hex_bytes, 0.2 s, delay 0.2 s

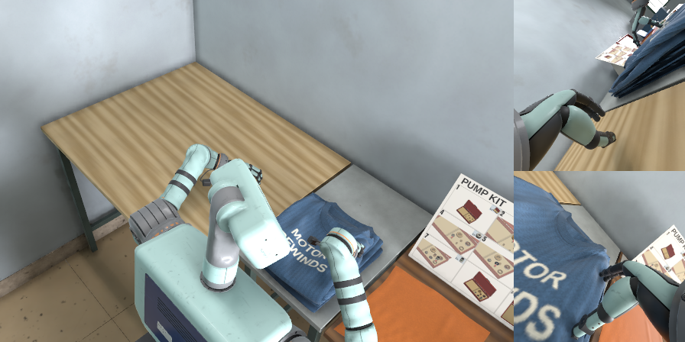R 306 1094 772, 0 100 0, 72 0 69, 81, tips 13 -11 103, 18 89 104, 4 89 105. L 38 1112 1096, 53 85 -1, -85 53 2, 30, tips 13 -18 105, 18 -60 105, 4 -61 105. Base. Camera 1174, 3 69 72, 100 -5 0

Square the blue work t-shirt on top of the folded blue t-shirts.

8067FF821800800800000800800800800800800800800800800800800800800800A03800800800800800800800800800800800800
